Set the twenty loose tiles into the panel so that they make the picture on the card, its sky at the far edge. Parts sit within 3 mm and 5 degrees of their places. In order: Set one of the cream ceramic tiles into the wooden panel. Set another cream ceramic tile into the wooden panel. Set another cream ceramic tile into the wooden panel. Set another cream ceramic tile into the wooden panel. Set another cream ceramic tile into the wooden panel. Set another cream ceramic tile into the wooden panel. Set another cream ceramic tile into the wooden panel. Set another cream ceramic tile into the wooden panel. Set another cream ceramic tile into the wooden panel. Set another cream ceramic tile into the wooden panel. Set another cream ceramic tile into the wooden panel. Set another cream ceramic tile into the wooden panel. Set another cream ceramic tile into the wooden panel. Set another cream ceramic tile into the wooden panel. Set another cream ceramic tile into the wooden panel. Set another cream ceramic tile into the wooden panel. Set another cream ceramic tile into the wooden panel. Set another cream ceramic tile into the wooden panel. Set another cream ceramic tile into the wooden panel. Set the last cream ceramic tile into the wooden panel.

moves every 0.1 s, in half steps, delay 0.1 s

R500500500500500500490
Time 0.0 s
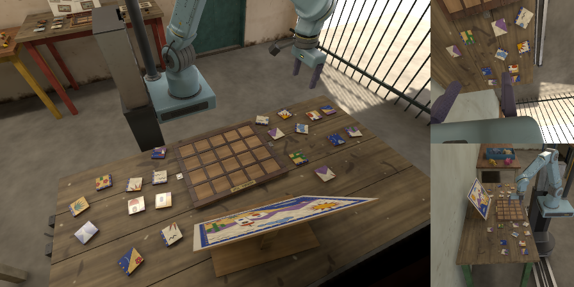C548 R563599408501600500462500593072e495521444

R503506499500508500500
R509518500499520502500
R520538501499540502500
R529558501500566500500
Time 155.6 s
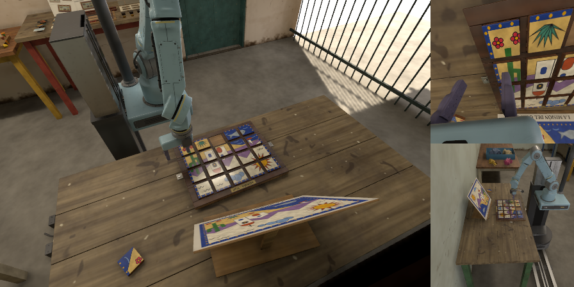C548 R465651363500600501588500548062e462532407

R457500377500482500500
R459502378500482500500
R461502379497482501500
R459500378497482501500
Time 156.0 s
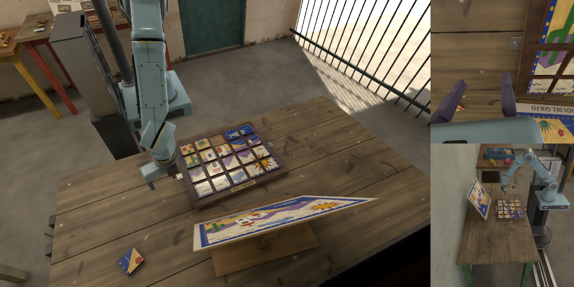C548 R456651336500600500580500560062e456542392

R459500378500484500500
R458502380500484500500
R463506384498484499500
R465510392498484499500
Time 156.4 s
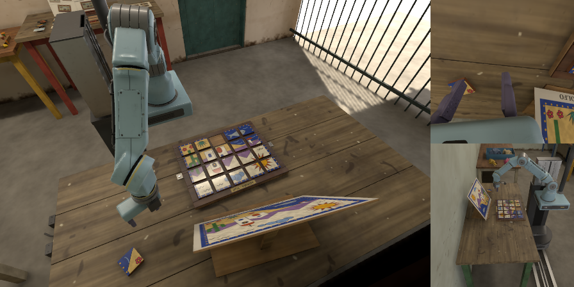C548 R448651313499600500573500569062e448557378

R470514408500486500500
R478518428500490500500
R488514453498494499500
R496508478
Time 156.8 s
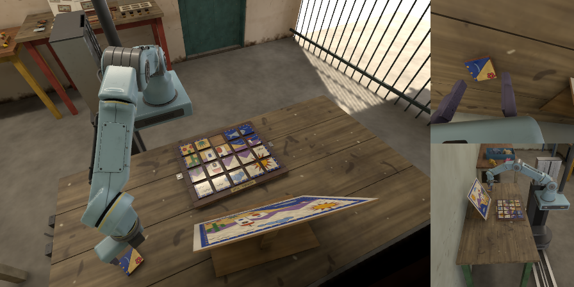C548 R442654294499600501566500575062e443573369

R499502493
hold
hold
hold
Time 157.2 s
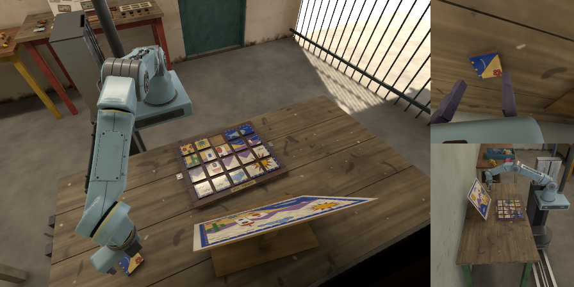C548 R441655292500600500566500575062e442574368

R500520500
R497538501
R497542501
R500532500
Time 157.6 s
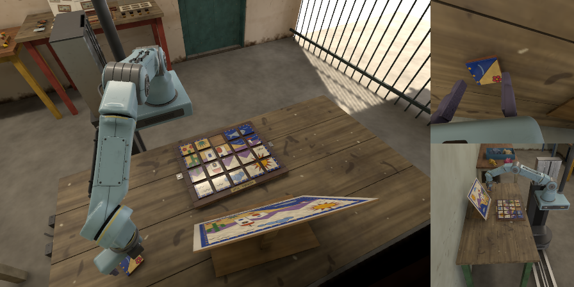C548 R441662292500600500566500575062e442577367

R500522500
R500512500500500500486
R499504502
hold
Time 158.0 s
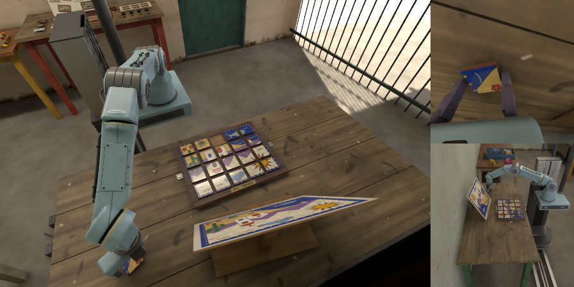C548 R441664293500600500566500575054e442579366

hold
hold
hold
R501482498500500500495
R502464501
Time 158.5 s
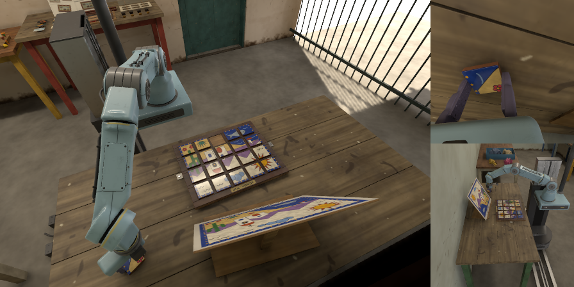C548 R441664293500600500566500575051e442578367

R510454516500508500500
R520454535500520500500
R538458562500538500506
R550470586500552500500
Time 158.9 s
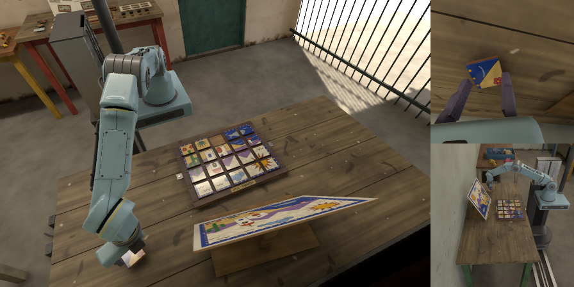C548 R445654300500600500577500564050e447565373

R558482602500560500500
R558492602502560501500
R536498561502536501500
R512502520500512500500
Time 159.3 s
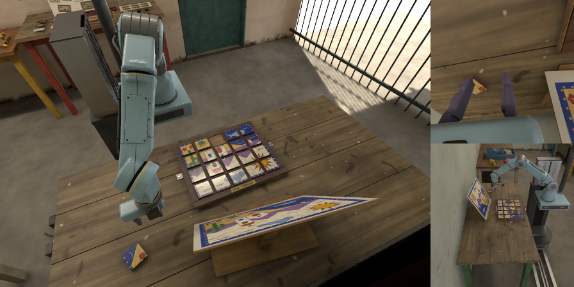C548 R456651319500600500595500531048e458552385

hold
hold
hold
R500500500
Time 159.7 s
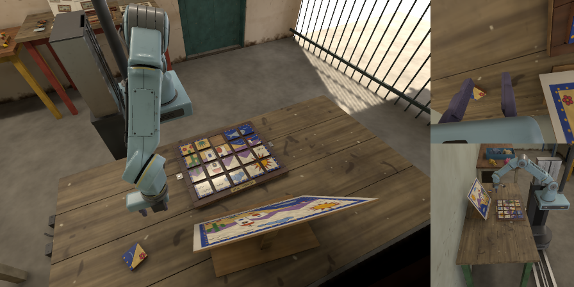C548 R457651319500600500596500529048e459552385

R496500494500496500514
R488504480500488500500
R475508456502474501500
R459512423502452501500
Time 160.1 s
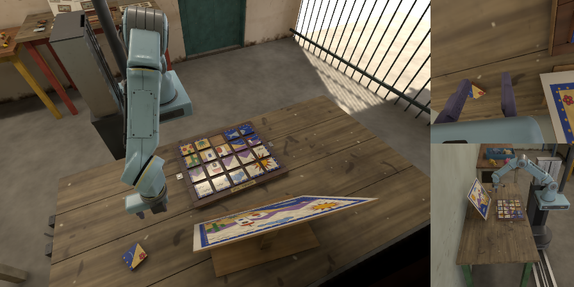C548 R455652316500600500593500536062e456555381

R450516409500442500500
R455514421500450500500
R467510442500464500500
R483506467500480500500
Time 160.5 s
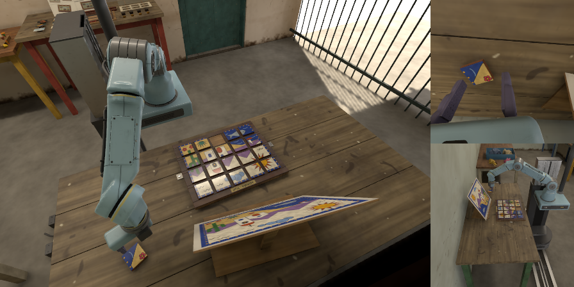C548 R445654299500600500573500568062e445569371

R494502486498492499500
R500500496498498499500
hold
hold
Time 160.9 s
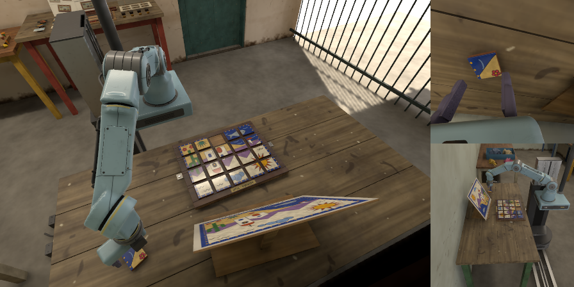C548 R444655296500600500569500572062e444571370

hold
R498518499
R498536499
R498542499
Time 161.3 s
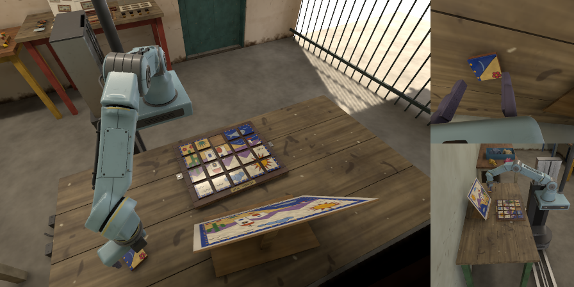C548 R443659296500600500569500572062e444573369

R500532500
R500522500
R499512502500500500486
R498504499
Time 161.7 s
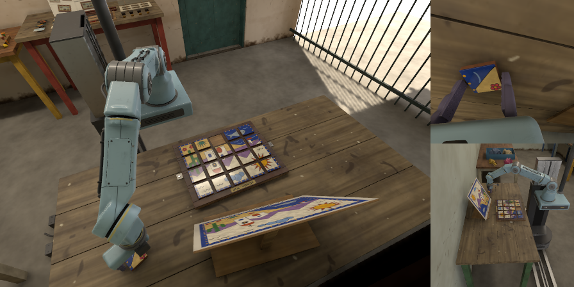C548 R443664296500600500569500572057e444576368

hold
R500500500
hold
R500500500500500500495
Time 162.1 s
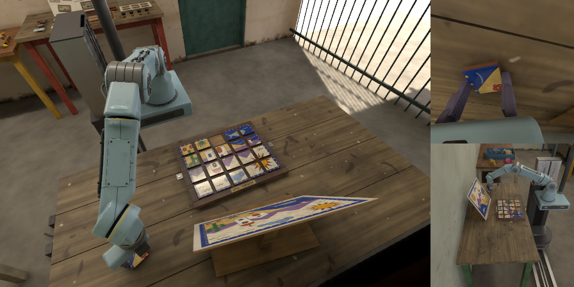C548 R443664295500600500569500572051e444576368

hold
hold
R500484500
R501466503500502500500
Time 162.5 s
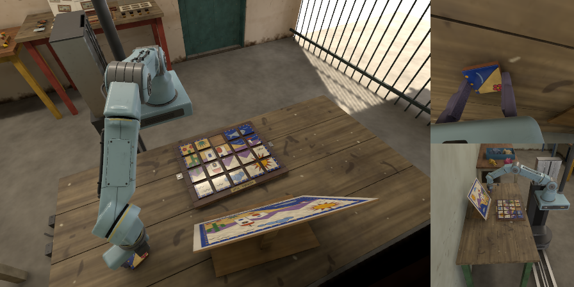C548 R443663295500600500569500572051e444575368

R510454516500510500500
R520454535500520500500
R539458565500538500500
R553466590500554500500
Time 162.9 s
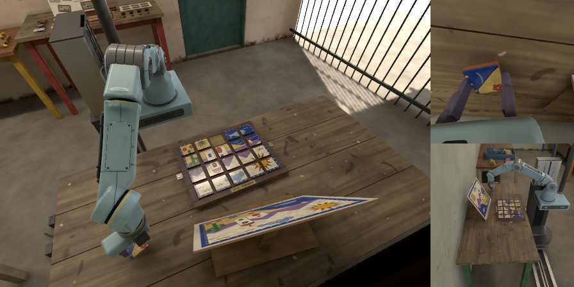C548 R449653306500600500584500555051e449563374

R562480603500562500500
R563492606502564501500
R565498610502566501500
R565500610500566500500
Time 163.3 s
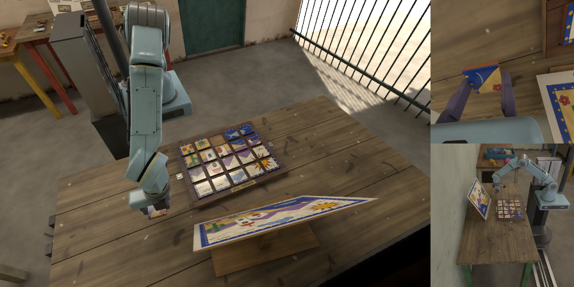C548 R462651327500600500599500515051e463548389

R563500609500566500500
R563500609500566500500
R565500610500566500500
R563500609502564501500
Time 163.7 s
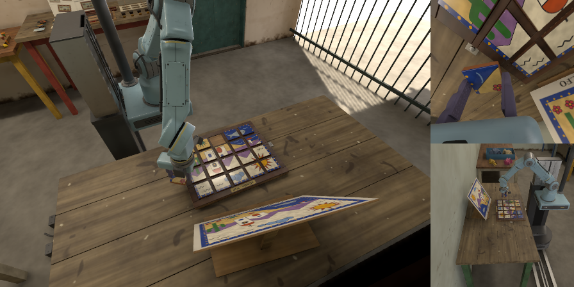C548 R477651354500600500591499459051e477540406

R563500609502564501500
R564500607500564500500
R563504606500564500500
R560510603500562500500
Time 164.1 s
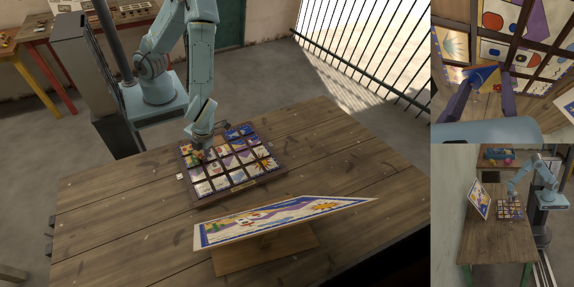C548 R489651375500600500566500424051e489537425

R550514586500552500500
R539516565500538500500
R523512539500524500500
R510506516500510500500
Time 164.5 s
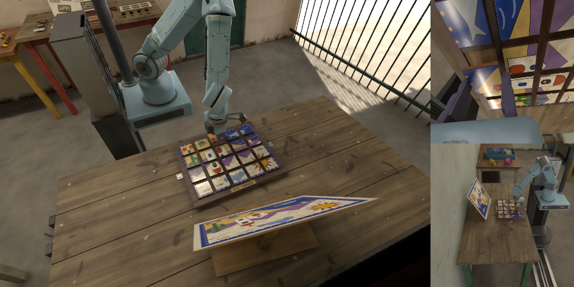C548 R498654389500600500539500408051e497538438

R502502505
hold
hold
hold
R499512497492500503500
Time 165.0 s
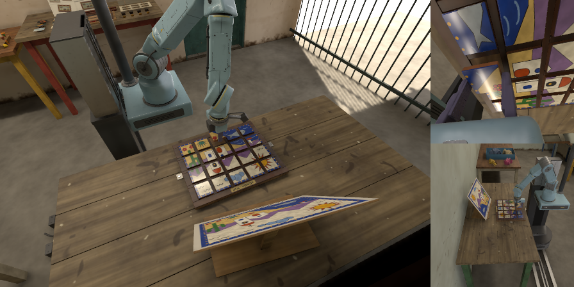C548 R498655390500600500538500408051e497538439

R498522495484502505500
R499522497487502504500
R500516500
R501510503
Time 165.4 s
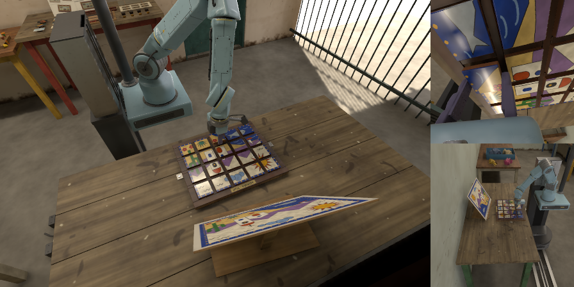C548 R498659389497600492537493407051e500541440

R502504505503498499500
R502506505510500498500
R502510501516500499500
R501508498513500497500
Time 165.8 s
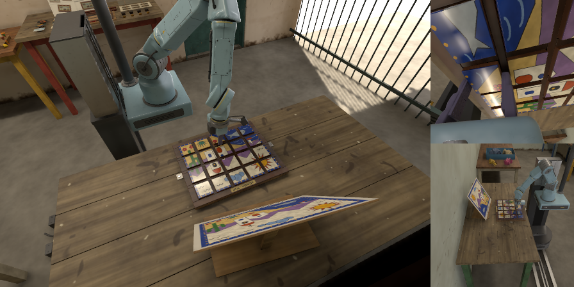C548 R498660390498600496537497407051e500542437

R502504496505500498511
hold
hold
hold
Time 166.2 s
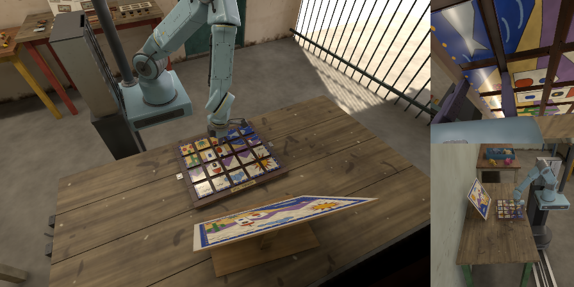C548 R498661390498600500538501407062e500543435

hold
hold
R500482500499500497500
R503464499
R514456503501500498500
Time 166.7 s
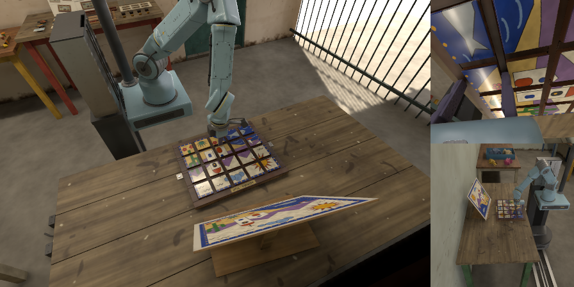C548 R498658390500600500538500407062e498540437

R535456507
R565458513
R590462517
R601466518
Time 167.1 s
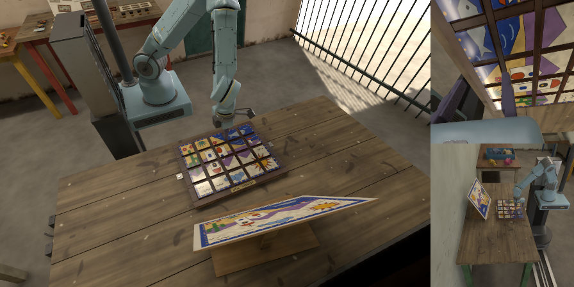C548 R509649392500600500538500407062e500539448

R603464519
R604464522
R603466519498500499500
R599466517
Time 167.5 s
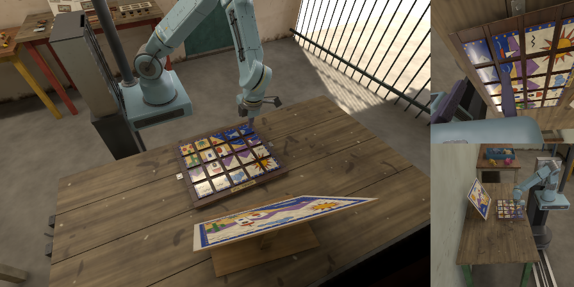C548 R532641396500600501538501407062e505543456

R594468519
R578476515
R559486512
R535494507
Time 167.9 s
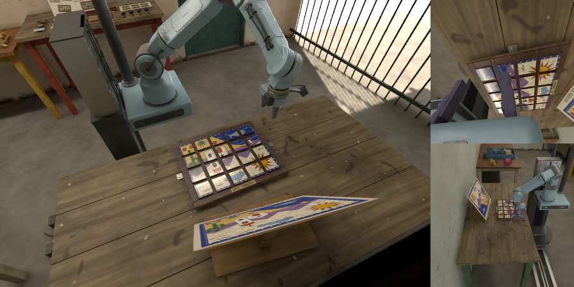C548 R551634399500600500538500407062e509548459

R515500501
R504500500
hold
hold
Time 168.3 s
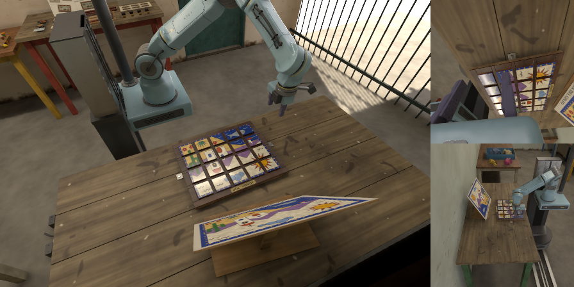C548 R554634400500600500538500407062e510549459

hold
hold
hold
hold
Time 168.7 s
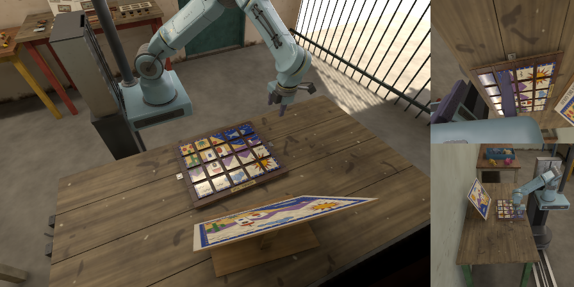C548 R554634400500600500538500407062e510549459

hold
hold
hold
hold
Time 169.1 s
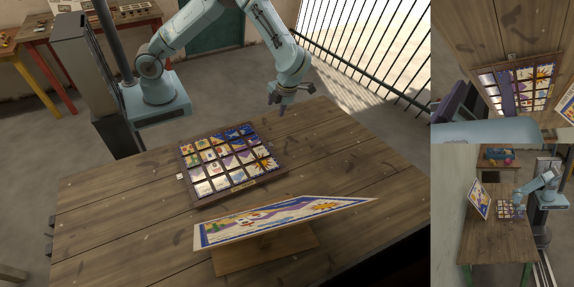C548 R554634400500600500538500407062e510549459

done
